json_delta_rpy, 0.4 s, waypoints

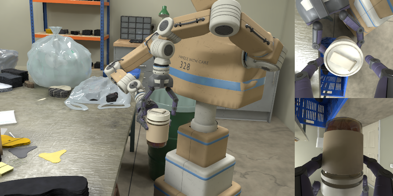R 357 37 137, 29 89 -35, -95 31 0, 75, tips 0 -48 146, 0 43 147. L 361 41 195, 0 0 -100, -81 59 0, 91, tips 0 56 147, 0 -52 147. Camera 1111 772 566, -66 -70 -29, -74 67 5

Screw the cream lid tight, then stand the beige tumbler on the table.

{"right": {"position": {"x": -0.3, "y": -0.2, "z": 0.7}, "grip": 0.48, "thumb": {"thumb_x": 0.0, "thumb_y": 31.4, "thumb_z": -4.9}, "index": {"index_x": 0.0, "index_y": -46.1, "index_z": -14.0}}, "left": {"position": {"x": 0.7, "y": 0.2, "z": -3.4}, "grip": 0.69, "thumb": {"thumb_x": 0.0, "thumb_y": -5.5, "thumb_z": -0.4}, "index": {"index_x": 0.0, "index_y": -1.1, "index_z": -1.1}}}
